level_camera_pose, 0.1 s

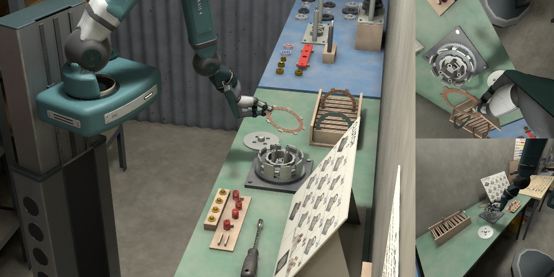R 150 882 1666, 96 27 6, -27 92 27, 0, tips 15 38 125, 17 50 125, 7 45 63. Base. Camera 1041, -1 50 86, 100 2 0
R538720667596527506473592527000t500500500i500500500m500500500 B500500500

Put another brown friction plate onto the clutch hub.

R534726655598520508479597514000t501512496i501495497
